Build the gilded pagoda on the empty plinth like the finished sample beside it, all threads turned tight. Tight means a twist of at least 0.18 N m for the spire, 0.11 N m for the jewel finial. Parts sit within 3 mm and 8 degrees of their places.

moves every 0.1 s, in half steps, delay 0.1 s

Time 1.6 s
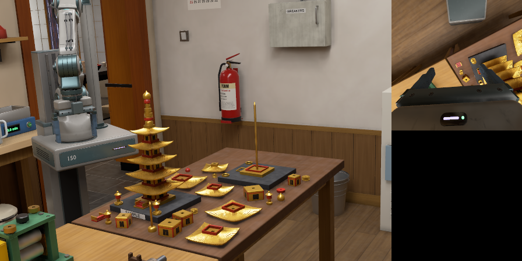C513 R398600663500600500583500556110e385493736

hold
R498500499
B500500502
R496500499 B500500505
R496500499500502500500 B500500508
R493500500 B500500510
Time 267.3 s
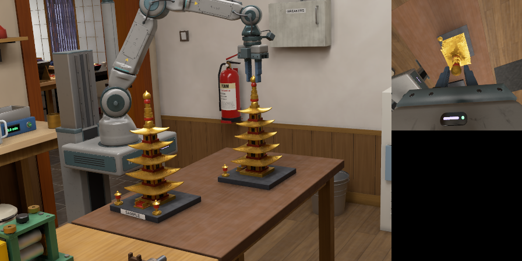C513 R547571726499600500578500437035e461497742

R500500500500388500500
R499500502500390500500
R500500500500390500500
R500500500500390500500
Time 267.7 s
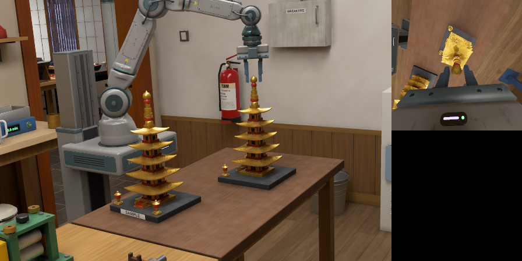C513 R547571727500600500599500511035e461497739

R498500499500390500500
R498500499499390502500
R500500500499390502500
R502500501500388500500
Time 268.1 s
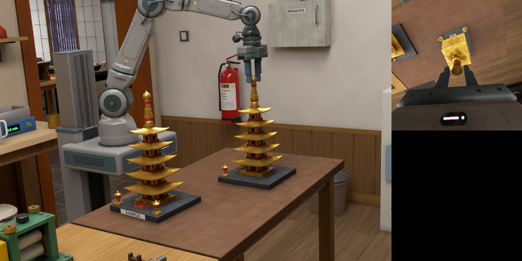C513 R547571726500600499562501578035e460497736

R500500500500388500500
R498498499500390500500
R500500500500390500500
R500500500500390500500
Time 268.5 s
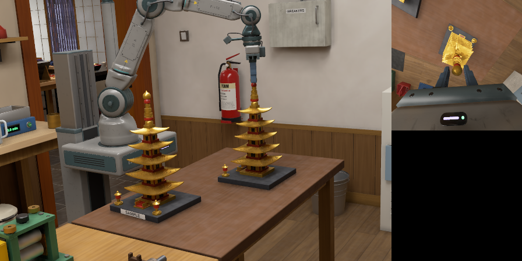C513 R547571726500600500489500599035e460497733

R500500500499390502500
R500500500499390502500
R500500500500388500500
R500500500500388500500e498498493
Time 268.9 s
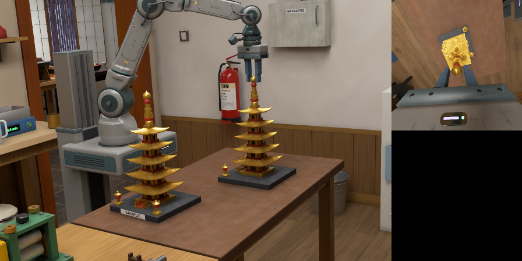C513 R547571726500600500422500562035e460497730

R500500500500390500500
R500500503500390500500
R500500500500390500500
R498500499500404500497
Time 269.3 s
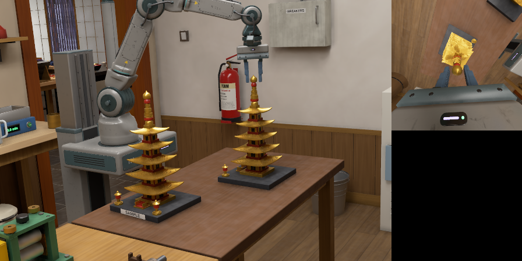C513 R547571727500600500401500488035e460497728

R498500499500428500500
R500500500500456500500
R500500500500480500500
hold
